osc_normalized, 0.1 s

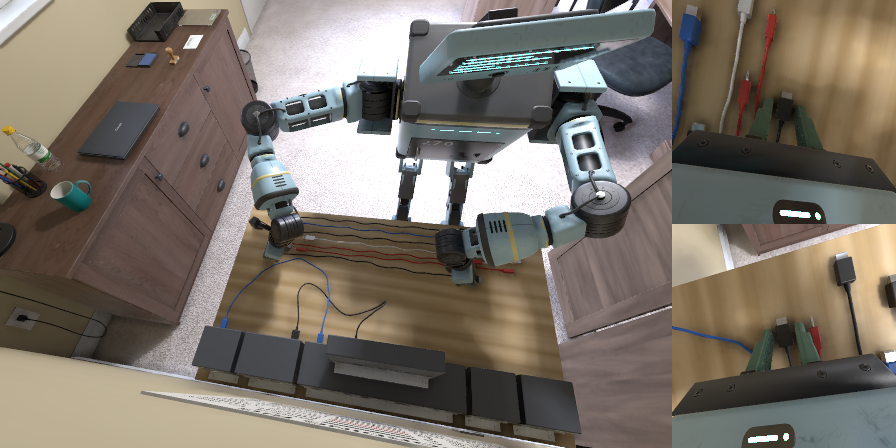R 457 -547 16, -1 -50 -87, -100 1 1, 31. L 462 86 17, 0 50 -86, 100 0 0, 31. Base. Camera 842 -183 932, -48 -15 -86, -16 98 -8

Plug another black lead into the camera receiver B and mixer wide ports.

[0.000, 0.000, 0.000, 0.000, 0.000, 0.000, 1.00, 0.000, 0.000, 0.000, 0.000, 0.000, 0.000, 1.00, 0.000, 0.000, 0.000]
